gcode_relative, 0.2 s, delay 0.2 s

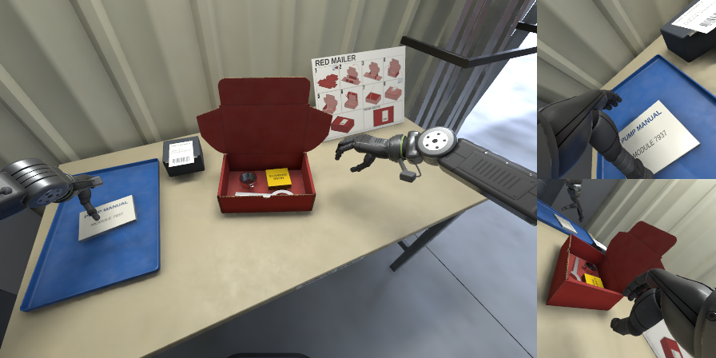R 580 -212 917, 23 35 -91, 50 76 42, 39, tips 13 13 104, 17 65 105, 3 65 105, -10 66 102, -23 68 92. L 491 459 858, 0 0 -100, -87 -48 0, 81, tips 13 23 96, 17 -101 96, 3 -102 98, -11 -102 95, -24 -99 77. Base. Head 0 47. Camera 133 1 1333, 68 0 -73, 0 -100 0

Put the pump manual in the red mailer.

T2 G91 G1 X0.0 Y-2.7 Z-16.3
